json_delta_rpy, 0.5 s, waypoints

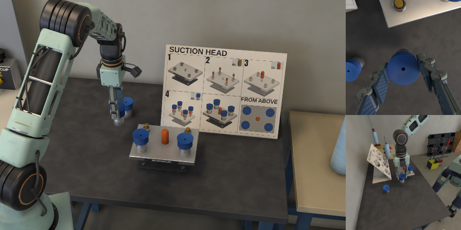R 485 -290 969, -1 -1 -100, -92 39 1, 50. Base. Camera -705 -160 1930, 74 -20 -64, -26 -97 0

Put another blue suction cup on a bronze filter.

{"arm": {"position": {"x": -45.8, "y": -70.5, "z": 34.0}, "rotation": {"roll": 0.7, "pitch": -0.4, "yaw": 58.0}, "grip": 0.29}, "base": {"forward": 0.1, "left": 0.5, "turn_left": 0.0}}
